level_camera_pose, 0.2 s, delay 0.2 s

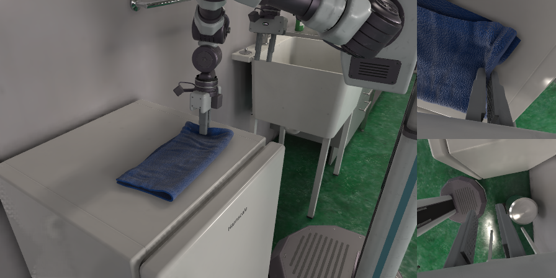R 175 317 1055, -11 96 -25, -86 3 51, 30. L -12 476 857, -4 100 -8, 44 9 89, 5. Camera 1335, 0 50 87, 100 0 0
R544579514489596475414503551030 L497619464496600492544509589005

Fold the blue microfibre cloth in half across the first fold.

L497617464496600492544509589000
